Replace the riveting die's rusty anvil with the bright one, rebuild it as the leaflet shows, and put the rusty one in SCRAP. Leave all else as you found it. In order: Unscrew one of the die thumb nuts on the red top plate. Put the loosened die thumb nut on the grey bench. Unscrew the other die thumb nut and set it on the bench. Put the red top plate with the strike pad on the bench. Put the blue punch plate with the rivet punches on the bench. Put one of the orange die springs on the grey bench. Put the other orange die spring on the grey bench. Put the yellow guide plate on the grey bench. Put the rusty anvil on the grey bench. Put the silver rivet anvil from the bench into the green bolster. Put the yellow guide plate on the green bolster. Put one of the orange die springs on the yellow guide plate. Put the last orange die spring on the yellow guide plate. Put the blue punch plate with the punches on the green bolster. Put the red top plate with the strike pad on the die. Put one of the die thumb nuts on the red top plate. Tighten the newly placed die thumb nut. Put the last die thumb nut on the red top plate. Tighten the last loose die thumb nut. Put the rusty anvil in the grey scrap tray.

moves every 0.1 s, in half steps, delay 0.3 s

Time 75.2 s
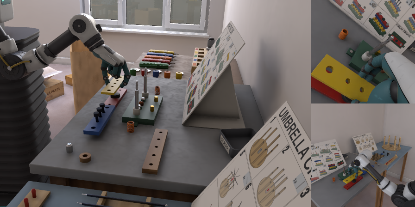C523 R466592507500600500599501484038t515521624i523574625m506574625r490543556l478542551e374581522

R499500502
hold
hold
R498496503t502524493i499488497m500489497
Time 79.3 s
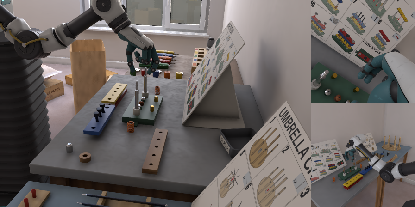C523 R490572485500600500599500484038t515520624i523573626m506574625r490540566l478540559e397559508

R498572503t500502500i500499500m500497500r500500501
R498550503t500503500i500497500m500498500r500500499
R496528502t501507499i500496499m500497499r500500498l501500498
R499510502t500499500i500501500m500499500r500500501l501500500
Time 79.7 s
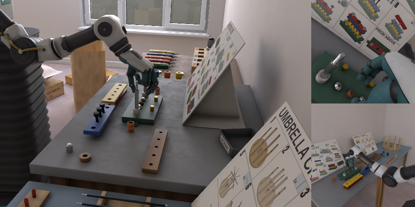C523 R490588485499600500599501484030t515524624i523568626m506571625r490540566l478540559e393565509

Rr500500501
hold
Rt500503500i500496500m500496500
hold
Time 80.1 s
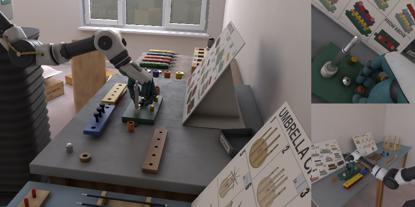C523 R490598485500600500599500484020t516530624i523564625m506567624r490540565l479540558e391567510

Ri500495500m500496500
Rt500503500i500496500m500496500
Ri500496500m500496500
Rt500503500i500495500m500496500
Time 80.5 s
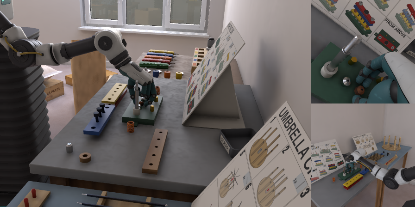C523 R490598485500600500599500484021t515529624i523564625m506565625r490540566l479540559e391567510

Rt499503500m500496500
Rt499501500m500501500
Rt500503499i500499499m500499499
Rt501508497i499497498m500496498r500500497l500500498
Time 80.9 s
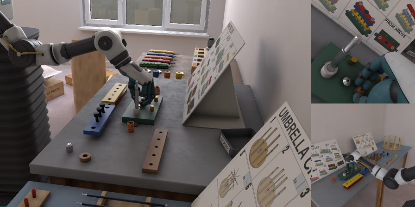C523 R490598485500600500599500484012t516532624i523559625m506560625r490540566l479540559e391567510

Rt501512496i499495498m500494497
Rt501510497r500500497l500500497
Rm499494498r500500497
Rr500500497l501500498
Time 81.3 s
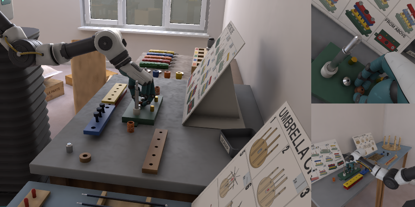C523 R490598485500600500599500484010t515533624i524557625m506560625r490540566l479540559e391567510

Rt501510497r500500497l501501498
R497494500r500500497l500501498
R497484500
R499470502i499495498r500501498l500500498
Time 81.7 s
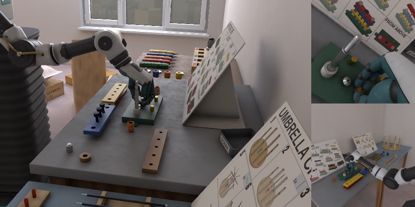C523 R490598485500600500599500484008t515534623i523556625m506559625r490540561l479540556e391567510

R499448502t500508498i499496499r500501498l500501498
R498426503t500506498i500497499m500496498
R499408502r499501499l500501499
R499400502
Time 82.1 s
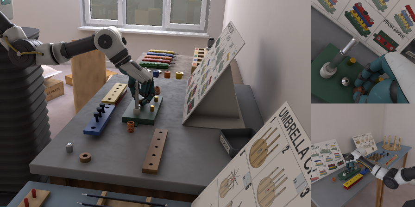C523 R490596485500600500599500484008t516535623i523556625m506559625r490540558l479541553e391566510

R499394502r500501499l500500499
R495396496
R484420462
R470450425
